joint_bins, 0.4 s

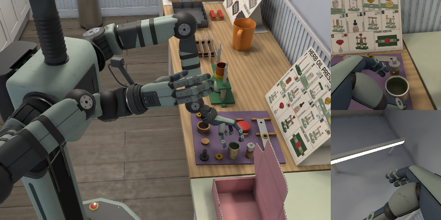R joints 143 61 73 141 36 62 31, 476 -136 604, 70 70 11, 61 -67 42, 81, tips 13 -10 103, 18 89 104, 3 90 105, -11 90 102. L joints 109 20 5 105 -15 47 27, 568 219 78, 44 -53 -72, -77 -64 0, 58, tips 13 -4 105, 20 -75 105, 5 -75 105, -8 -34 56. Torso joints 786. Base. Camera 584 -730 1032, -21 73 -65, 96 27 -1

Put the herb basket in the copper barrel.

128 128 128 128 127 128 127 255 128 128 128 128 128 128 128 128 128 128 128 128 121 125 133 121 134 128 132 186 128 128 128 128 128 128 128 129 128 128 128 128 128 128 128 128
